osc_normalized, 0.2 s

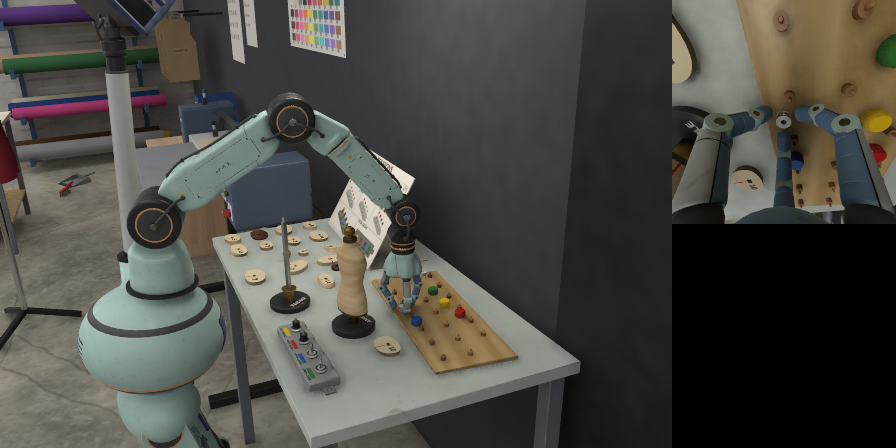R 546 -126 26, 0 0 -100, 72 -70 0, 30, tips 0 -23 146, 20 12 146, -20 12 147. Base. Camera -75 -1384 782, 32 88 -35, 93 -35 -5

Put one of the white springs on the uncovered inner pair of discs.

[0.000, 0.000, 0.000, 0.000, 0.000, 0.000, 0.68, 0.000, 0.025, 0.000, -0.019, -0.013, 0.000, 0.024, -0.021, 0.000, 0.000, 0.000, 0.000]
